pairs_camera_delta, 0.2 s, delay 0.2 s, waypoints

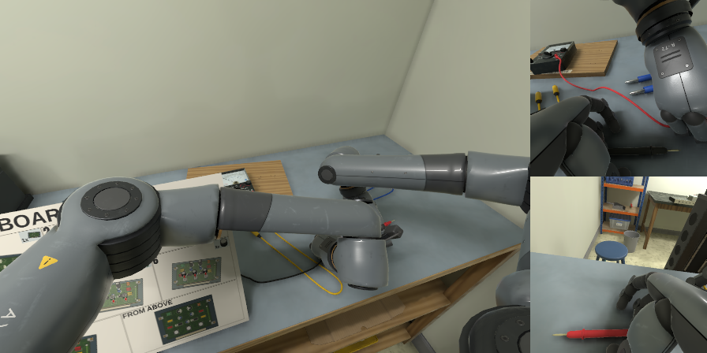R 300 151 631, 44 61 66, 5 72 -69, 29, tips 17 15 108, 27 78 111, 6 44 75, -13 40 67. L 182 196 574, 41 60 69, 58 42 -70, 29, tips 17 -16 108, 27 -78 110, 6 -44 75, -13 -40 67. Base. Head -18 39. Camera 517, 0 -78 -63

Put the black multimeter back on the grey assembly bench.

R: position x=-10 y=-50 z=-33 rotation rx=+0.4 ry=+0.2 rz=+0.5 grip=+1 thumb thumb_x=+0 thumb_y=+0 thumb_z=+0 index index_x=+0 index_y=-1 index_z=-1 middle middle_x=+0 middle_y=+0 middle_z=+0 ring ring_x=+0 ring_y=+0 ring_z=+0 | L: position x=-9 y=-45 z=-42 rotation rx=+0.0 ry=+0.0 rz=+0.0 grip=-1 thumb thumb_x=+0 thumb_y=+0 thumb_z=+0 index index_x=+0 index_y=+1 index_z=-1 middle middle_x=+0 middle_y=+0 middle_z=+0 ring ring_x=+0 ring_y=+0 ring_z=+0 | base forward=+0 left=+0 turn_left=+0.0
